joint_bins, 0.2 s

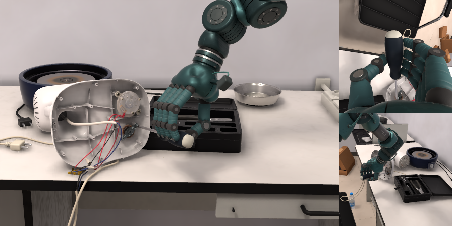R joints -24 42 100 -42 42 -62, 424 379 121, -38 38 -84, -31 81 50, 24, tips 0 -23 145, 35 19 146, 12 20 146, -12 18 146, -35 16 146. Camera -571 403 510, 94 -1 -33, 0 -100 2

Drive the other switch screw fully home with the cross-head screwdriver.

133 132 128 117 124 128 19 128 128 128 128 128 128 128 128 128 128 128 128 128 128 128
